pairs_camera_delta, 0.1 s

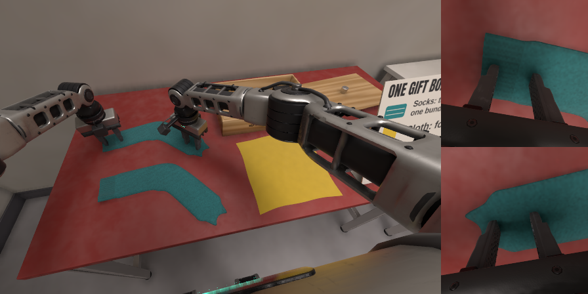R -99 -13 645, 0 62 79, -85 -42 33, 39. L -389 -26 655, -4 54 84, 91 -33 25, 40. Base. Head -12 52. Camera 515, 0 -62 -79

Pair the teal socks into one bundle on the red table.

R: position x=-5 y=-1 z=+3 rotation rx=-0.1 ry=+0.0 rz=+0.0 grip=-10 | L: position x=+5 y=+0 z=+4 grip=-10 | base forward=+0 left=+0 turn_left=+0.0
